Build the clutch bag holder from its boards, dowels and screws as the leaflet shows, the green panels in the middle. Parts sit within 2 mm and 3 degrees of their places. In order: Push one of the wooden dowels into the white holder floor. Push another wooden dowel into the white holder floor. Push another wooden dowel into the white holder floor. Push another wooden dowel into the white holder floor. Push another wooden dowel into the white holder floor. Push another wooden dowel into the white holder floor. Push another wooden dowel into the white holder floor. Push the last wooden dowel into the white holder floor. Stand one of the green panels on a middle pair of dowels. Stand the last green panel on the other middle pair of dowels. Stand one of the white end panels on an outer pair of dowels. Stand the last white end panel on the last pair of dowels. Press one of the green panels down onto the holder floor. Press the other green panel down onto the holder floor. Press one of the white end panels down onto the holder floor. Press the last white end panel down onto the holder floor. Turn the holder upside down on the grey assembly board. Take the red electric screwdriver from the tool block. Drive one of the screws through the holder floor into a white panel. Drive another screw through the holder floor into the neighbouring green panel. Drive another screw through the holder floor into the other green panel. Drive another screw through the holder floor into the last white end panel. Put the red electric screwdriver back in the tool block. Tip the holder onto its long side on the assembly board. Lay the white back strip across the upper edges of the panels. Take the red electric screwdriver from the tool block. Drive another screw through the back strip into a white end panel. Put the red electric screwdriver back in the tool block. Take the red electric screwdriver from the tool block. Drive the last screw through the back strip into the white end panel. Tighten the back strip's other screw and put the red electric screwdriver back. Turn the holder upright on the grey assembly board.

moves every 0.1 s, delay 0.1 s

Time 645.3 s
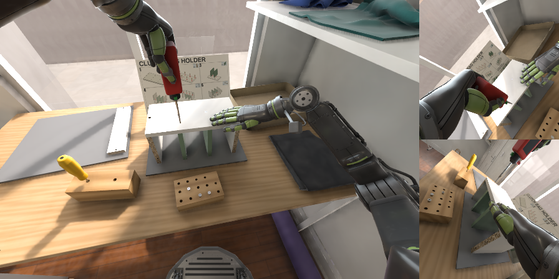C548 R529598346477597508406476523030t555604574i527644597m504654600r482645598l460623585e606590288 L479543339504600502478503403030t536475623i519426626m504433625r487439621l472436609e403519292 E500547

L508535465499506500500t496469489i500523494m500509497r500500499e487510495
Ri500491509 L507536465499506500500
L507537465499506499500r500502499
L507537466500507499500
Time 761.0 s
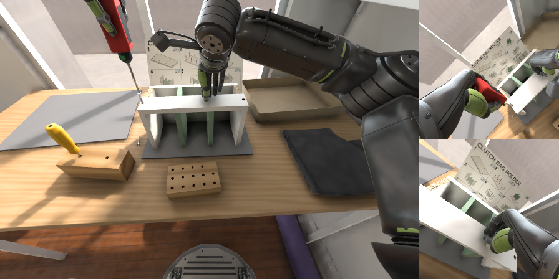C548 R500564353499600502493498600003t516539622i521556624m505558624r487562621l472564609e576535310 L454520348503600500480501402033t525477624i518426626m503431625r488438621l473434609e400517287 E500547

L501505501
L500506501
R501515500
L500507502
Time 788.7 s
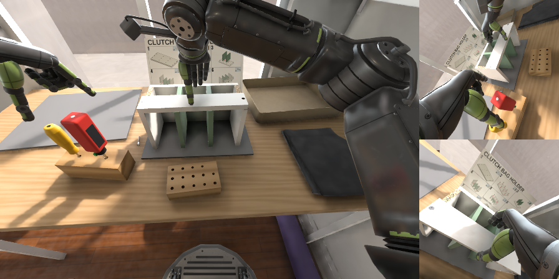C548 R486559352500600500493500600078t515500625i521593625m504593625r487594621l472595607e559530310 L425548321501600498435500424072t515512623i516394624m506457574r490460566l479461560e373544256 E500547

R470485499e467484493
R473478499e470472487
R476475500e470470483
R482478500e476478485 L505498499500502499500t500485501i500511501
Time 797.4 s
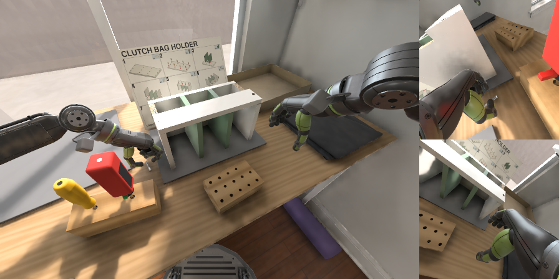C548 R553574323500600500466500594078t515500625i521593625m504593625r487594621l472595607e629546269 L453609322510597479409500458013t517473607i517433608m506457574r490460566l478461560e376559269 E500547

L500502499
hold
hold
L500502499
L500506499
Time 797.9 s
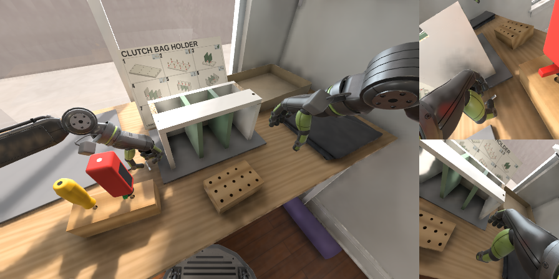C548 R553574323500600500466500594078t515500625i521593625m504593625r487594621l472595607e629546269 L453610322510597480409500458013t517473607i517433608m506457574r490460566l478461560e376559268 E500547

L500508499
L500507499
L500504500
hold
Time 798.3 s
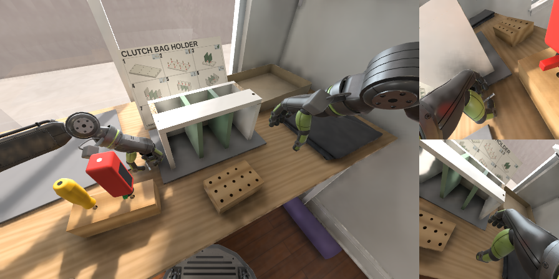C548 R553574323500600500466500594078t515500625i521593625m504593625r487594621l472595607e629546269 L453613322510597479409500458013t517473607i517433608m506457574r490460566l478461560e376560268 E500547

hold
L500500499
L500501499
L500502499
L500499499
Li499499501
hold
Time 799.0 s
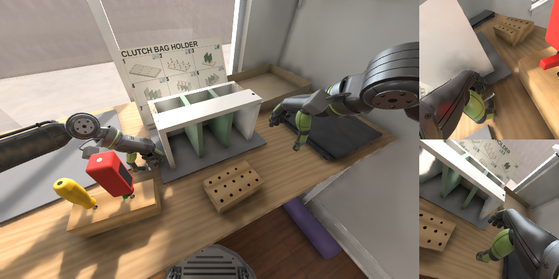C548 R553574323500600500466500594078t515500625i521593625m504593625r487594621l472595607e629546269 L453613322510597480409500458013t517473607i518433607m506457574r490460566l478461560e376560268 E500547

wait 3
L498499499
L497499498
L497499498
L497499498
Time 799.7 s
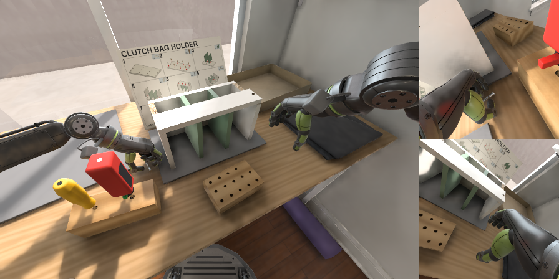C548 R553574323500600500466500594078t515500625i521593625m504593625r487594621l472595607e629546269 L452613321510597479409500458013t517473607i517433608m506457574r490460566l478461560e376560267 E500547

L497499498
L497499498
L498499498
L498499498
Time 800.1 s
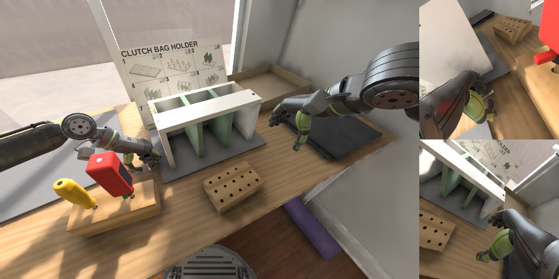C548 R553574323500600500466500594078t515500625i521593625m504593625r487594621l472595607e629546269 L451613321510597480409500458013t517473607i517433608m506457574r490460566l478461560e375560266 E500547

L498499498
L498499498
hold
hold
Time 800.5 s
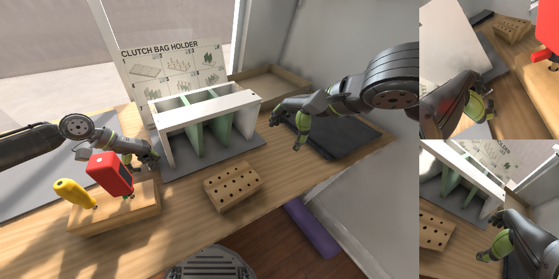C548 R553574323500600500466500594078t515500625i521593625m504593625r487594621l472595607e629546269 L450613320510597480409500458013t517473607i517433608m506457574r490460566l478461560e375560266 E500547

hold
L500500500
L499500499
L498501498
L498501498
L499501499i500501500
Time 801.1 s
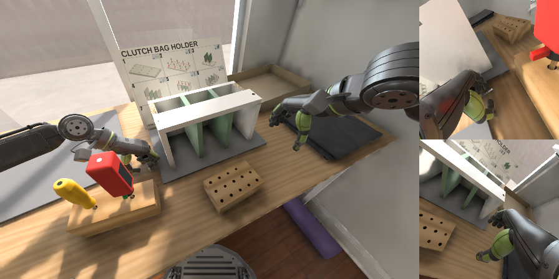C548 R553574323500600500466500594078t515500625i521593625m504593625r487594621l472595607e629546269 L449613320510597480409500458013t517473607i517433608m506457574r490460566l478461560e374560265 E500547

L499502499
L500499499
hold
hold
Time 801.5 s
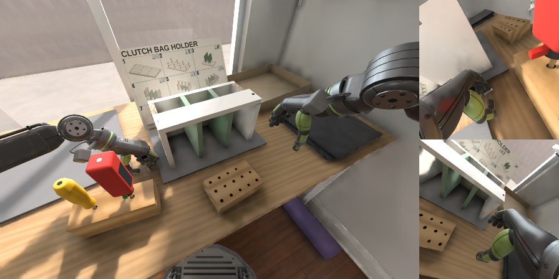C548 R553574323500600500466500594078t515500625i521593625m504593625r487594621l472595607e629546269 L449613320510597480409500458013t517473607i517433608m506457574r490460566l478461560e374560265 E500547

hold
hold
hold
L499499499
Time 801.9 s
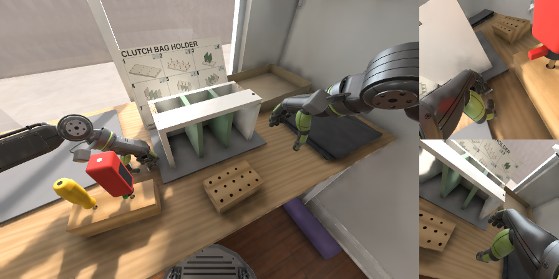C548 R553574323500600500466500594078t515500625i521593625m504593625r487594621l472595607e629546269 L449613320510597480409500458013t517473607i517433608m506457574r490460566l478461560e374560265 E500547

L498499499
L497499498
L497499498
L497500498
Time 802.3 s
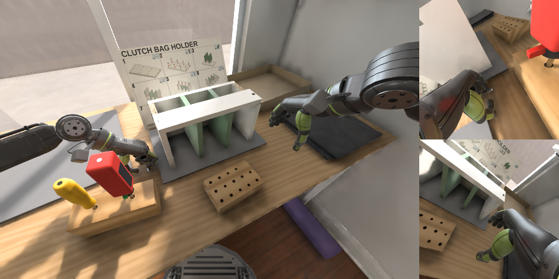C548 R553574323500600500466500594078t515500625i521593625m504593625r487594621l472595607e629546269 L448613320510597480409500458013t517473607i517434608m506457574r490460566l478461560e374560264 E500547

L497500498
L497500498
L498500498
L498500498
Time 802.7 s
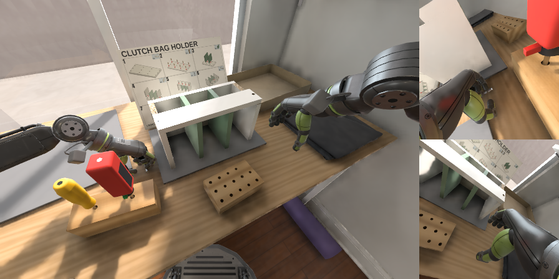C548 R553574323500600500466500594078t515500625i521593625m504593625r487594621l472595607e629546269 L447613319510597480409500458012t517473607i517434607m506457574r490460566l478461560e374559263 E500547

L498500499i500499501
L497500498
L497500498
L497500498
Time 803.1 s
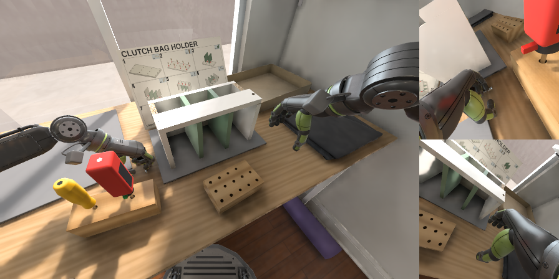C548 R553574323500600500466500594078t515500625i521593625m504593625r487594621l472595607e629546269 L446613318510597480409500458012t517473607i518434608m506457574r490460566l478461560e373559262 E500547

L497500498
L497500498
hold
L498500499
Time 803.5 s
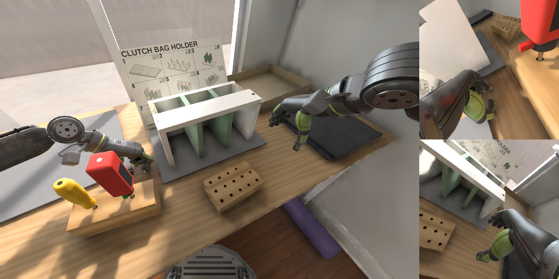C548 R553574323500600500466500594078t515500625i521593625m504593625r487594621l472595607e629546269 L445613318510597480409500458013t517473607i518434608m506457574r490460566l478461560e373559261 E500547

L497499498i499499501
L497500498
L497500499i499499500
L498500499
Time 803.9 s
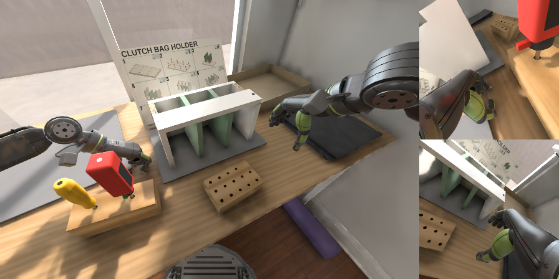C548 R553574323500600500466500594078t515500625i521593625m504593625r487594621l472595607e629546269 L444613317510597480409500458013t517473607i517433608m506457574r490460566l478461560e372559260 E500547

hold
hold
hold
L500496500
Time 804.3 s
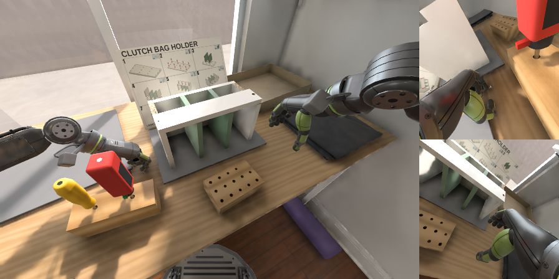C548 R553574323500600500466500594078t515500625i521593625m504593625r487594621l472595607e629546269 L443613317510597480409500458013t517473607i517433608m506457574r490460566l478461560e372559259 E500547

L501492501
L506493503500499501500i500501500
L511497504
L512499505500499500500
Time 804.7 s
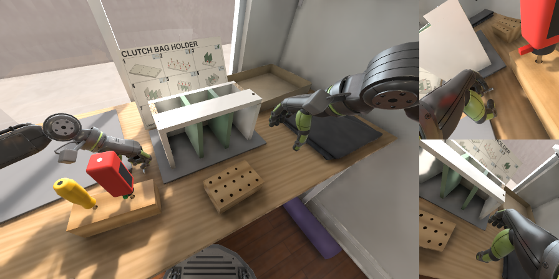C548 R553574323500600500466500594078t515500625i521593625m504593625r487594621l472595607e629546269 L446611318509597480410499457013t517473607i517433608m506457574r490460566l478461560e373559261 E500547

L510499506
L506499504
hold
hold
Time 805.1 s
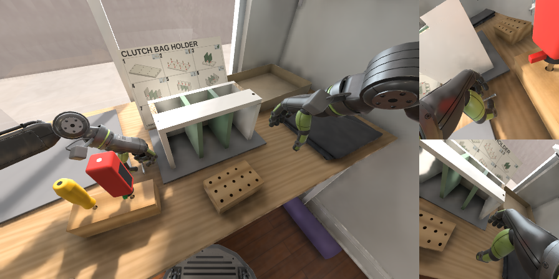C548 R553574323500600500466500594078t515500625i521593625m504593625r487594621l472595607e629546269 L448611320510597480410500456013t517473607i517433608m506457574r490460566l478461560e374559264 E500547

hold
L501504499
L501507499
L500505499
L500501499
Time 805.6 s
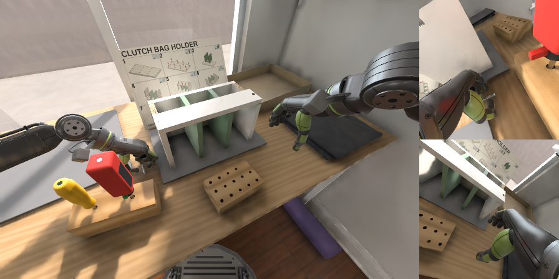C548 R553574323500600500466500594078t515500625i521593625m504593625r487594621l472595607e629546269 L449613320510597480410500456013t517473607i517433608m506457574r490460566l478461560e374560264 E500547

hold
hold
L500500499
L500501499
L500502500
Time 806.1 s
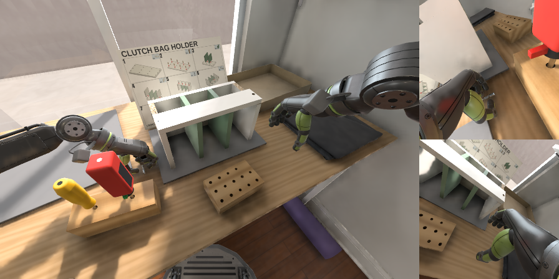C548 R553574323500600500466500594078t515500625i521593625m504593625r487594621l472595607e629546269 L448614320510597480410500456013t517473607i517433608m506457574r490460566l478461560e374560264 E500547

L500502500
L501502499
L501501499
L500501499
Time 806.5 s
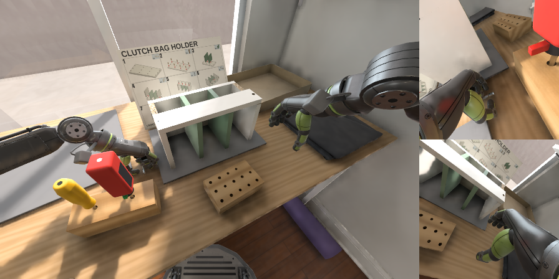C548 R553574323500600500466500594078t515500625i521593625m504593625r487594621l472595607e629546269 L449615320510597480410500456013t517473607i517433608m506457574r490460566l478461560e374560264 E500547

L500501500
L500499499
hold
L500499500
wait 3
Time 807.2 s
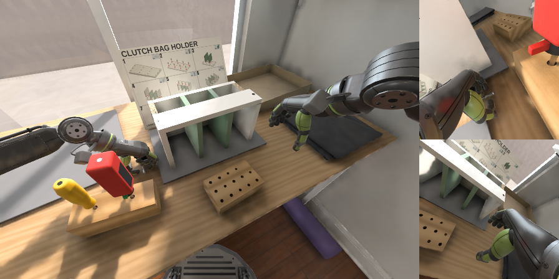C548 R553574323500600500466500594078t515500625i521593625m504593625r487594621l472595607e629546269 L449615320510597480410500456013t517473607i517433608m506457574r490460566l478461560e374560264 E500547

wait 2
L500500499t500497500i500504500
Lt501495500i501505500
Li501505500
Lt500497500i501505500
L500501500i501505500
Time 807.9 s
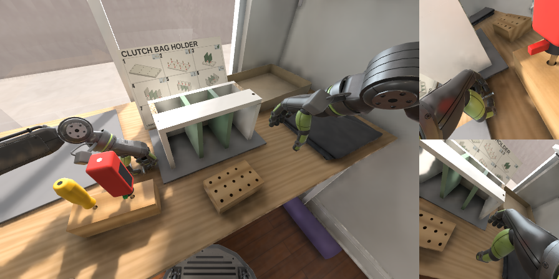C548 R553574323500600500466500594078t515500625i521593625m504593625r487594621l472595607e629546269 L449615320510597480410500456005t518468606i518439608m506457574r490460566l478461560e374561264 E500547

Lt499498500i500505500
Lt500498500i500505500
L500500499t500497500i500505500
Lt500497500i501505500
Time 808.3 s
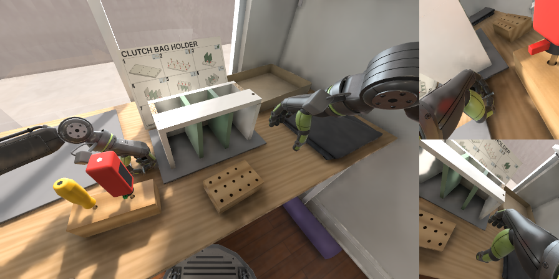C548 R553574323500600500466500594078t515500625i521593625m504593625r487594621l472595607e629546269 L449615320510597480410500456000t518466606i519445608m506457574r490460566l478461560e374561264 E500547

Lt500497500i501504500
Lt500501500i500501500
Lt500499498i500502498m500500499r500500499l501500499
Lt500497498i500503498m500500497r500500497l501500497
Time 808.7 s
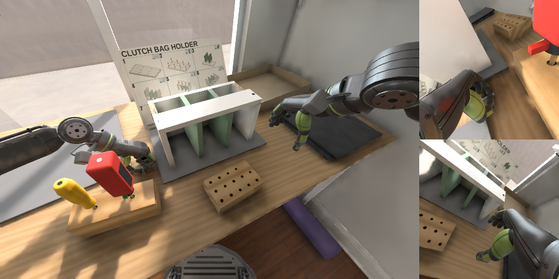C548 R553574323500600500466500594078t515500625i521593625m504593625r487594621l472595607e629546269 L449615320510597480410500456000t518465606i519447608m506457574r490460566l479461559e374561264 E500547

Lt500496498i500504498
L500500500m500500497r500500497l501500497
Lm500500497r500500497
Lm500500497r500500497l500500498
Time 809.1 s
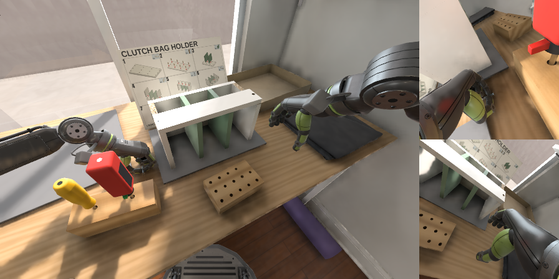C548 R553574323500600500466500594078t515500625i521593625m504593625r487594621l472595607e629546269 L449615320510597480410500456000t518464605i519448607m506457570r490460563l479461556e374561264 E500547

Lm500500497r500500497l500500498
hold
Lm500500497r500499498l500499498
hold
L500499500
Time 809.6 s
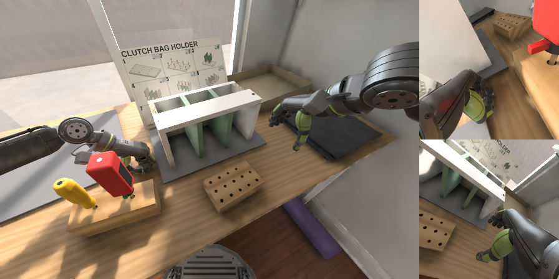C548 R553574323500600500466500594078t515500625i521593625m504593625r487594621l472595607e629546269 L449615320510597480410500456000t518464605i519448607m506457566r490460559l479460553e374561264 E500547

L500497500m500499499r500499499l500499499
L500495500
L500493499
L501491499t501497500i501502499r499499500
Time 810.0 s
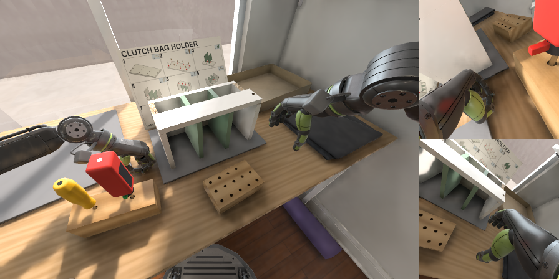C548 R553574323500600500466500594078t515500625i521593625m504593625r487594621l472595607e629546269 L448614320510597480410500456000t517464605i519448608m506456565r490459558l478459552e374560264 E500547

L501489499t501498500m500500502r500499501l501500501
L500489499i500502499r500500502l501500502
L500489500m500500502
L500489500m500500502l500501502
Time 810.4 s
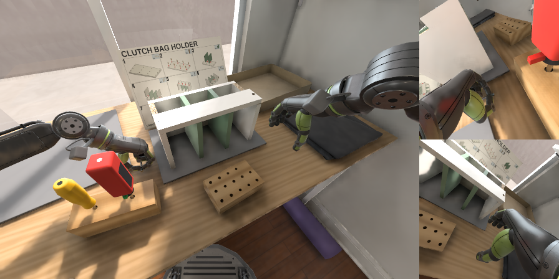C548 R553574323500600500466500594078t515500625i521593625m504593625r487594621l472595607e629546269 L449610320510597480410500456000t518464606i519448608m506456566r490458559l479459553e374559264 E500547

L500492499
hold
hold
L500499500
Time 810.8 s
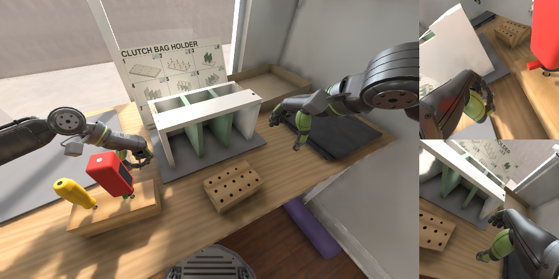C548 R553574323500600500466500594078t515500625i521593625m504593625r487594621l472595607e629546269 L448607320510597480410500456000t518464606i519448608m506456568r490459560l479460555e374559264 E500547

hold
L501494500
L501487500
L501478500
L500470499
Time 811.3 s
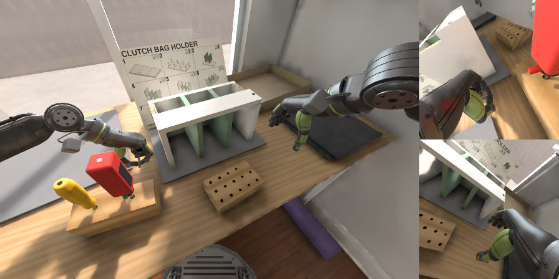C548 R553574323500600500466500594078t515500625i521593625m504593625r487594621l472595607e629546269 L449604320510597480410500456000t518464606i519448608m506456568r490459560l479460555e374558264 E500547

L500463499
L500459500
L501458500
L501458500e503488506
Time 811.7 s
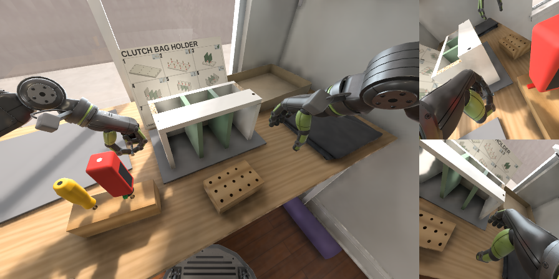C548 R553574323500600500466500594078t515500625i521593625m504593625r487594621l472595607e629546269 L449585320510598480410500456000t518464606i519448608m506456568r490459560l479460555e375554266 E500547

L501458500e504485508
L500458500
L500459499
L501459500
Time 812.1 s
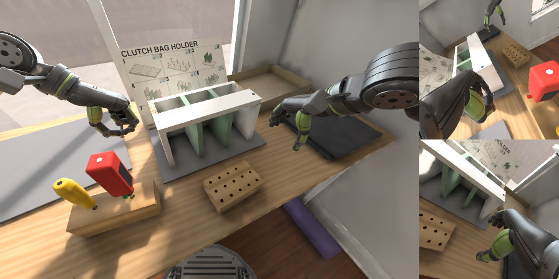C548 R553574323500600500466500594078t515500625i521593625m504593625r487594621l472595607e629546269 L449567320509598480410500457000t518464606i519448608m506456568r490459560l479460555e376548269 E500547

R498499498 L503464500
R494499495 L506471500
R485499487 L516482499
R474499479 L527492499500499500500
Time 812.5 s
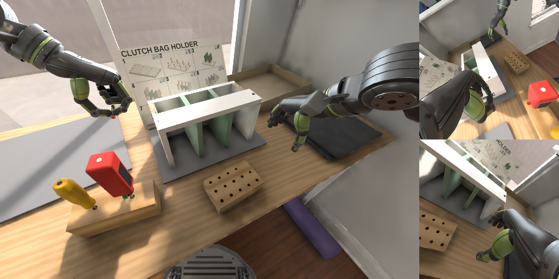C548 R549574320500600500466500594078t515500625i521593625m504593625r487594621l472595607e628545271 L452555320509597480410500457000t518464606i519448608m506456568r490459560l479460555e380544274 E500547

R466499473 L534500499
R462499471 L537504499500500500500e513493518
R466499473 L534506499
R473499478 L527505499
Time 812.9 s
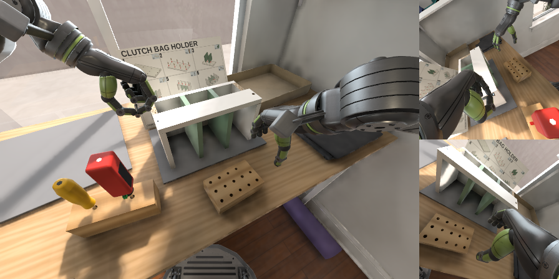C548 R536574310500600501466500594078t515500625i521593625m504593625r487594621l472595607e621541280 L465556320509597479410499456000t518464606i519448608m506456568r490459560l479460555e384542280 E500547

R484499487 L516503499
R494499495 L506501499
R500499498
hold
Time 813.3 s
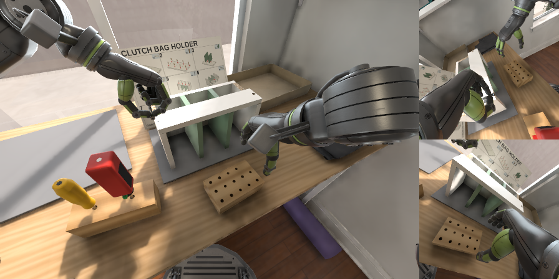C548 R530574305500600500466500594078t515500625i521593625m504593625r487594621l472595607e615537288 L471557320509597479410499456000t518464606i519448608m506456568r490459560l479460555e387541284 E500547

hold
hold
B499498502
B497492509
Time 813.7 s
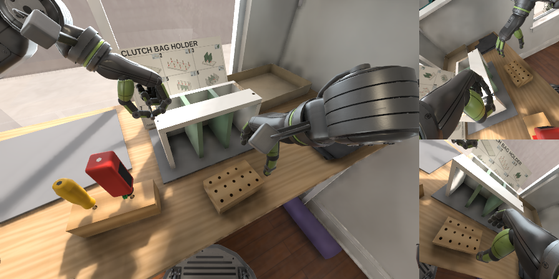C548 R530573305500600500466500594078t515500625i521593625m504593625r487594621l472595607e615537287 L471557320509597480410499456000t518464606i519448608m506456568r490459560l479460555e387541284 E500547

B494481521
B491470534
B488460546
B486451555
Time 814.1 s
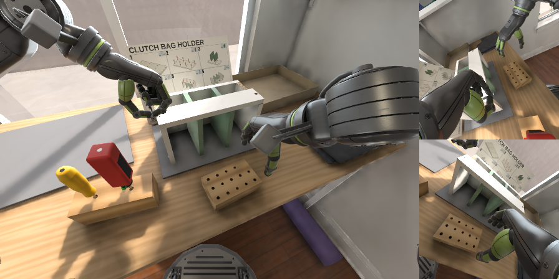C548 R531573305500600500466500594078t515500625i521593625m504593625r487594621l472595607e615537285 L472557319509597479410499456000t518464606i519448608m506456568r490459560l479460555e387541287 E500547

B484444562
L501499500 B483440567
B483438570
B484438570
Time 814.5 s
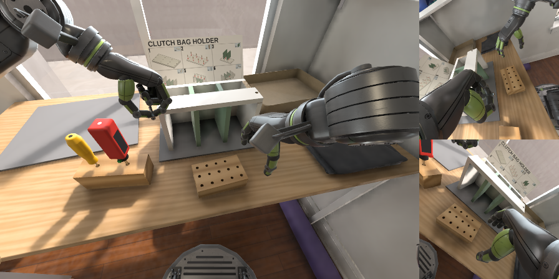C548 R530573305500600500466500594078t515500625i521593625m504593625r487594621l472595607e615538288 L471557320509597480410499456000t518464606i519448608m506456568r490459560l479460555e387541285 E500547

B484440567
B485444563
B486450556
B488458547
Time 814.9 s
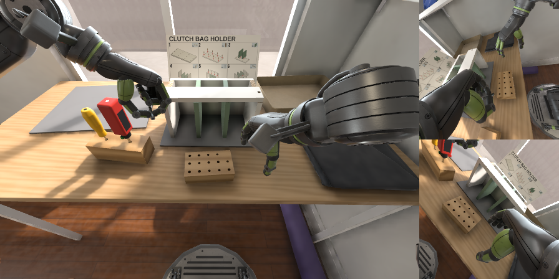C548 R530573305500600500466500594078t515500625i521593625m504593625r487594621l472595607e614537288 L471557320509598480410499456000t518464606i519448608m506456568r490459560l479460555e386541285 E500547

Lt500499500i501503498r500500501 B490468536
B493479524
B497490512
hold
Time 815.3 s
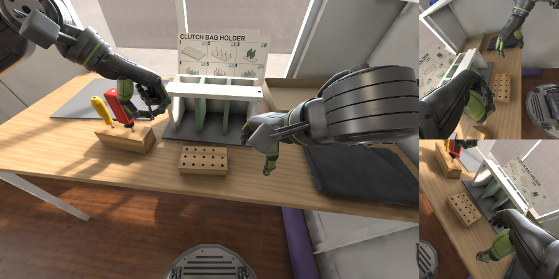C548 R529573305500600500466500594078t515500625i521593625m504593625r487594621l472595607e613537288 L471557320509598480410499456000t518464606i520448608m506456568r490459561l479460555e385541285 E500547

hold
hold
hold
hold
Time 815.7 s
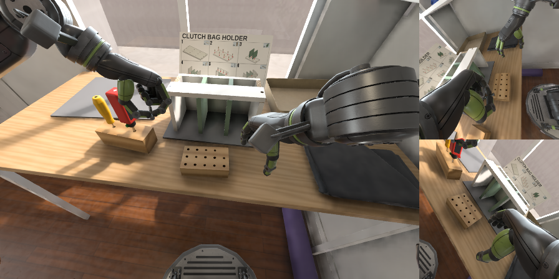C548 R530573305500600500466500594078t515500625i521593625m504593625r487594621l472595607e615537287 L471557320509597479410499456000t518464606i520448608m506456568r490459561l479460555e387541284 E500547

hold
hold
L505504500500504500500
L513510500500509500500
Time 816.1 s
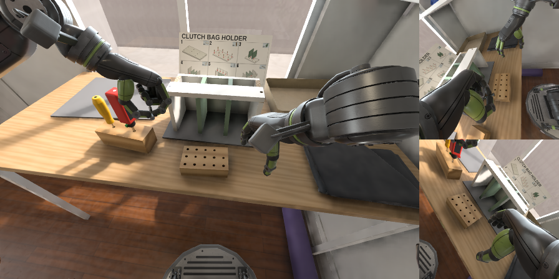C548 R530573305500600500466500594078t515500625i521593625m504593625r487594621l472595607e615537288 L472558320509597479409499458000t518464606i520448608m506456568r490459561l479460555e388542285 E500547

L524521501500514500500
L534529503500516500500
L539534503500517499500
L539535503500517499500
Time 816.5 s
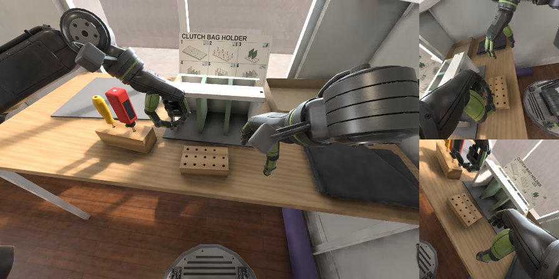C548 R530573305500600500466500594078t515500625i521593625m504593625r487594621l472595607e615537287 L483568321504597478403499477000t518464606i520448608m506456568r490459561l479460555e394545293 E500547

L539535503501516500500e533514526
L539534502501516500500t500497499r500500499e535515524
L538533502501517499500i500504498m500500499l500499499e537516522
L535531502500516499500t500496499m500500498r500500498
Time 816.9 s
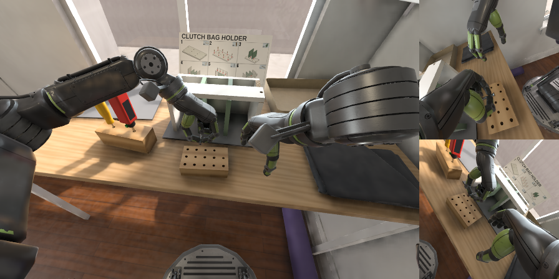C548 R530574305500600500466500594078t515500625i521593625m504593625r487594621l472595607e615537287 L502585323498597477400500506000t518464606i519448608m506456568r490459560l478460555e413554307 E500547

L525522501500513499500i501505497r500499498l500499498
L514512500500510500500m500500498
L505504499501505500500
Lt500498499i500504497
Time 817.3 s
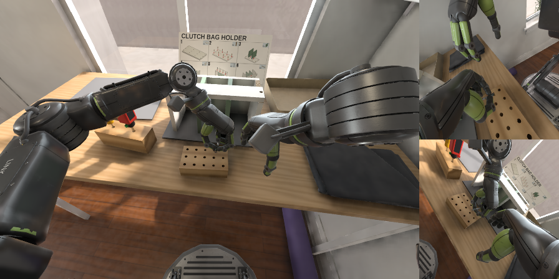C548 R530574305500600500466500594078t515500625i521593625m504593625r487594621l472595607e614537287 L509592323495597477402500521000t518464607i519448608m506456565r490458558l478459553e422558310 E500547

Lm500500501r500500501l501501501
Li501503498m500500502r500501501
Lr500501502
Lm500500502l500500501
